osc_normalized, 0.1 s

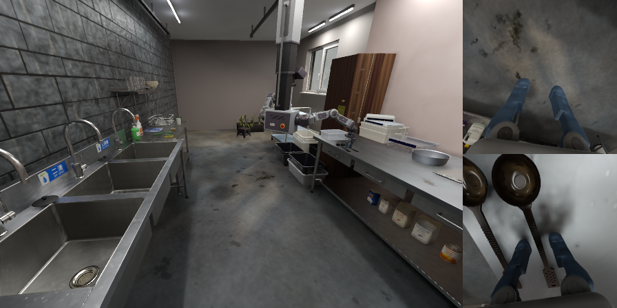R 394 -553 817, 0 0 -100, 83 -56 0, 26. L 468 292 966, 0 0 -100, -52 -86 0, 28. Base. Camera -1664 -910 1408, 67 65 -36, 69 -72 -1

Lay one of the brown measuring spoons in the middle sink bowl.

[0.000, 0.000, 0.000, 0.000, 0.000, 0.000, 0.81, 0.000, 0.000, 0.000, 0.000, 0.000, 0.000, 0.21, 0.000, 0.000, 0.000]
